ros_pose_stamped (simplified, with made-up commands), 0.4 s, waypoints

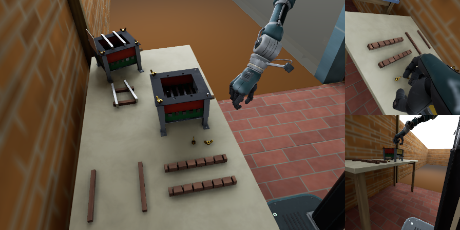R 380 -239 983, 2 2 -100, 88 48 3, 14, tips 17 26 107, 17 68 108, 6 43 74, -10 40 66, -22 39 60. Base. Camera 741 396 1594, -11 -72 -68, -98 19 -4
pose: {position: {x: 0.3802, y: -0.2389, z: 0.9832}, orientation: {x: 0.509, y: 0.860, z: 0.014, w: 0.003}}
gripper: {position: 0.0142}
thumb: {thumb_x: 0.0172, thumb_y: 0.0263, thumb_z: 0.1065}
index: {index_x: 0.0171, index_y: 0.0676, index_z: 0.1081}
middle: {middle_x: 0.0063, middle_y: 0.0434, middle_z: 0.0745}
ring: {ring_x: -0.0100, ring_y: 0.0403, ring_z: 0.0662}
little: {little_x: -0.0216, little_y: 0.0387, little_z: 0.0598}
base: {forward: 0.0000, left: 0.0000, turn_left: 0.000}

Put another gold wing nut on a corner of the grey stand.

pose: {position: {x: 0.4135, y: -0.2398, z: 0.9402}, orientation: {x: 0.695, y: 0.719, z: 0.009, w: 0.002}}
gripper: {position: 0.0145}
index: {index_x: 0.0171, index_y: 0.0674, index_z: 0.1080}
middle: {middle_x: 0.0063, middle_y: 0.0434, middle_z: 0.0746}
ring: {ring_x: -0.0100, ring_y: 0.0404, ring_z: 0.0655}
little: {little_x: -0.0210, little_y: 0.0394, little_z: 0.0590}
base: {forward: 0.0002, left: -0.0001, turn_left: 0.000}
